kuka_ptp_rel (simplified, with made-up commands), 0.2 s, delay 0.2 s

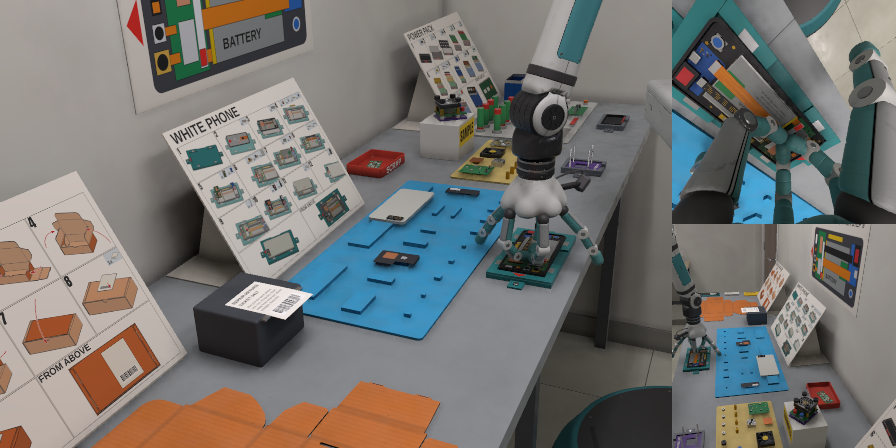R joints -32 31 128 3 20 -38, 397 218 18, 0 2 -100, 38 92 2, 2, tips 0 -8 133, 101 -33 138, 6 7 133, -7 8 133, -101 -33 138. Torso joints 705. Base. Camera 519 1361 576, 16 -90 -39, -99 -15 -6

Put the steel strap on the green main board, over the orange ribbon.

GRIP(4.9)
SET_thumb({thumb_x 0.0, thumb_y -5.8, thumb_z 1.9})
SET_index({index_x 6.2, index_y -2.4, index_z -4.6})
SET_middle({middle_x 3.7, middle_y 4.3, middle_z 1.3})
SET_ring({ring_x -2.7, ring_y 4.7, ring_z 1.2})
SET_little({little_x -7.1, little_y -2.2, little_z -5.9})
